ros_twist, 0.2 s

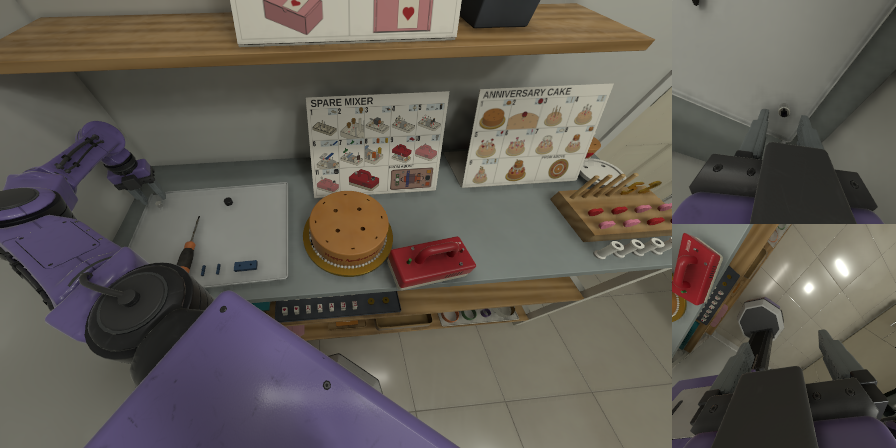R 341 -319 375, 0 0 -100, 0 -100 0, 94. L 249 799 43, 0 0 -100, -82 57 0, 43. Base. Head 31 55. Camera 112 37 624, 49 29 -82, 52 -86 0

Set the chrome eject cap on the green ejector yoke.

right_twist: {linear: {x: 0.000, y: 0.000, z: 0.000}, angular: {x: 0.00, y: 0.00, z: 0.00}}
right_gripper: {position: 0.094}
left_twist: {linear: {x: -0.002, y: 0.003, z: -0.002}, angular: {x: 0.00, y: 0.00, z: 0.00}}
left_gripper: {position: 0.043}
cmd_vel: {linear: {x: 0.000, y: 0.000}, angular: {z: 0.00}}
head: {pan: 0.00, tilt: 0.00}
